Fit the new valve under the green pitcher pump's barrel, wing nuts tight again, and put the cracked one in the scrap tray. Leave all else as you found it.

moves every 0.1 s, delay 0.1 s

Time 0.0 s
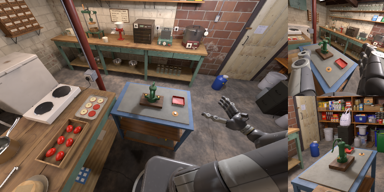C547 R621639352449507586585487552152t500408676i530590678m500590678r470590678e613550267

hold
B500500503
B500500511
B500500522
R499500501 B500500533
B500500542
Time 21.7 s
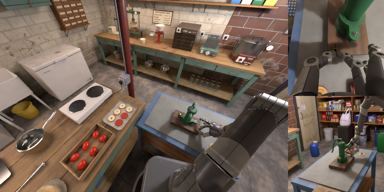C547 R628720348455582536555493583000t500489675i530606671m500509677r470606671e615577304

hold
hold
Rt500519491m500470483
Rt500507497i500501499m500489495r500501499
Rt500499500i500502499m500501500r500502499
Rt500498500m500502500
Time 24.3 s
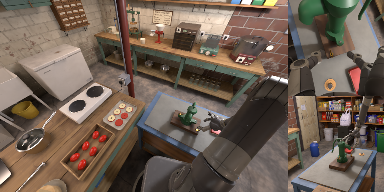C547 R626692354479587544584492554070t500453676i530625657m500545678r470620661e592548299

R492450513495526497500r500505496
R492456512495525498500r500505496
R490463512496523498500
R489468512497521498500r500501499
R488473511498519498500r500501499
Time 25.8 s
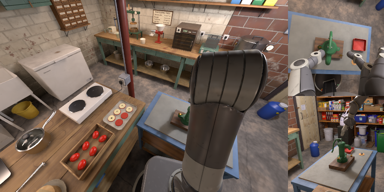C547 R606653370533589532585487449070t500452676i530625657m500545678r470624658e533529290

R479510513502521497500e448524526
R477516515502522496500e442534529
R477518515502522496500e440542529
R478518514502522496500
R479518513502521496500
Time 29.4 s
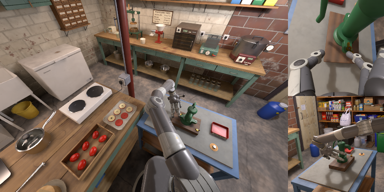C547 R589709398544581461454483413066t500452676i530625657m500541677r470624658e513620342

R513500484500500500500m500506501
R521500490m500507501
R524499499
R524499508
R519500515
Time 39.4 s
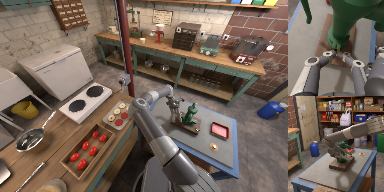C547 R586706387552582477469493405000t500490675i530618662m500510678r470615665e492612332

R497491499500499500500i500492506r500496503
R493491497500498500500i500492505r500499501
R485496492500495500500i500492505
R477503489500493500500i500492505r500499501
R474511487500493499500i500492505
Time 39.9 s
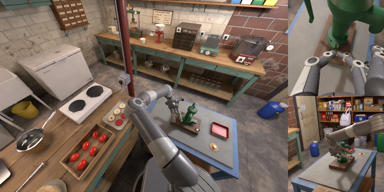C547 R581703385554582481475493403000t500490675i530606670m500511678r470609670e485608326

R476517487500494499500i500492504
R483524490500496500500i500496502
R490528493i500497501
R494527495i500497501
R497521497
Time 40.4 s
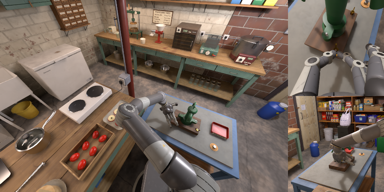C547 R571713380555582485483494402000t500490675i530598675m500511678r470606671e479612321

R498513499
R500506499
R500502500
R500500500500499500500
hold
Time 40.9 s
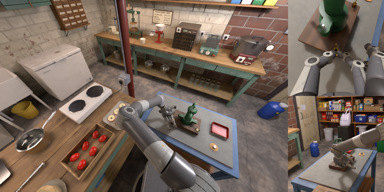C547 R570720379555582485483494402000t500490675i530595676m500511678r470606671e479616321

hold
Rt500520490i500499500m500469482r500501499
Rt500507497i500499500m500489495
Rt500499500i500501500m500501500r500501500
Rt500498500i500501500m500502500
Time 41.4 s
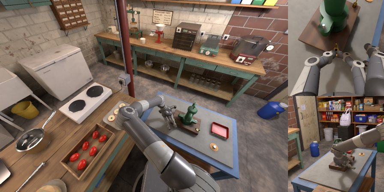C547 R570720379556582485484493402000t500489675i530595676m500512678r470604673e478616321

Rt500497500m500502500
Rt500496499m500503499
Rt500486500i500514492m500512500r500510494
Rt500479500i500519489m500519500r500514490
Rt500473500i500520488m500525500
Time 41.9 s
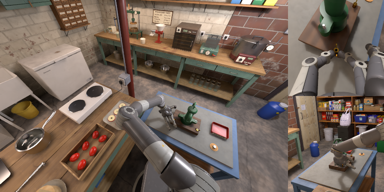C547 R570720379556582485484493402022t500478676i530606670m500523678r470613667e478616321

Rt500475500i500517488m500523500r500510492
Ri500511491r500506495
Rt500490500i500507494r500505496
hold
Ri500502498
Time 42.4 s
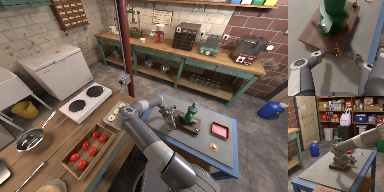C547 R570720379556582485484493402069t500453676i530624658m500545678r470623659e478616321

Rr500502498
R501497500
R501493500
R501486499500499501500r500503497
R502478499500498501500
R505468499500496501500
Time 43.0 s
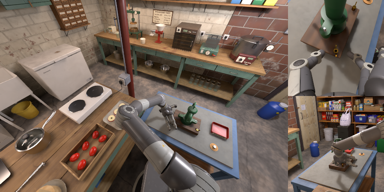C547 R571715379555582486485493401070t500453676i530624657m500545678r470622659e478614320

R507460499500493501500
R509453498501491501500
R510450498501490501500
R511448498500490502500
R512448498500490502500
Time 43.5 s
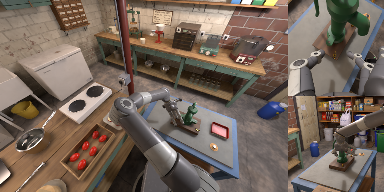C547 R576688379554584497503495400070t500453676i530624657m500545678r470622659e478588314

R513449498500489502500
R514452497500487502500
R517458497500484502500
R521464497500481503500
R525472497500478504500e540448486
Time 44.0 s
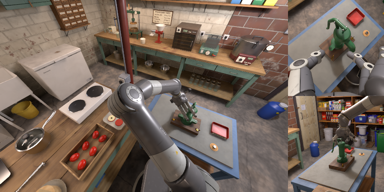C547 R584663378548587512532496405070t500453676i530624657m500545678r470622659e490559305

R528479497500475505500e544455489
R528487497499475505500e549461492
R527493496498475505500e558463492
R525499497498476504500e560470495
R524505497498477504500e553482500
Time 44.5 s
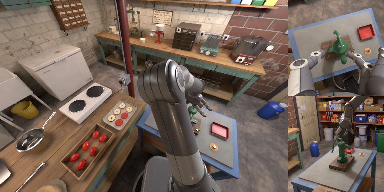C547 R599657376530591529572499430070t500453676i530624657m500546678r470622659e519538300

R520511498498480503500e545491504
R515515499499485502500e537497506
R509515500499491502500e526500507
R504514499499495501500e515502507
R501509499500498500500
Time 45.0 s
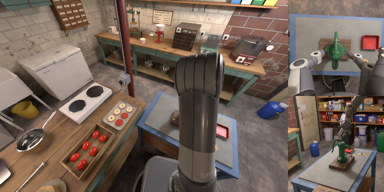C547 R606665375518593532587500451070t500453676i530624657m500546678r470622659e536537303

hold
hold
hold
hold
Rt500496501i500498502m500504501r500501499
Rt500487504i500489509m500515503r500493505
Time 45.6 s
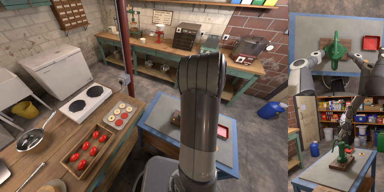C547 R606666375518593533587500451071t500452676i530624657m500546678r470622659e537537304

Rt500471504i500477516m500532502r500480513
Rt500461500i500471518m500534500r500473516
Rt500465497i500476514m500530497r500479511
Rt500479496i500486507r500490503
hold
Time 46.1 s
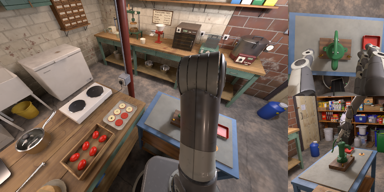C547 R606666375518593533587500451152t500410678i530593677m500588679r470589681e537537304

hold
R500505500t500500499i500497500m500499500r500501498
R500512500t500509499i500490500m500490500r500491499
R501519500t500511500i500488500m500489500r500488500
R500524501t500510499i500489499m500490499r500489499
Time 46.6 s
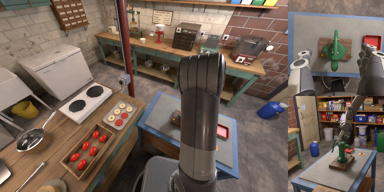C547 R606670375518593533587500451142t500416677i530582678m500581679r470581678e539538306

R500526500t500508499i500489499m500490499r500489499
R499525500t500507500i500488500m500489500r500488500
R499520500500500500500t500507500i500487500m500488500r500487500
R500514499t500507500i500487501m500488500r500487501
R500506500t500507499i500488500m500489500r500488500
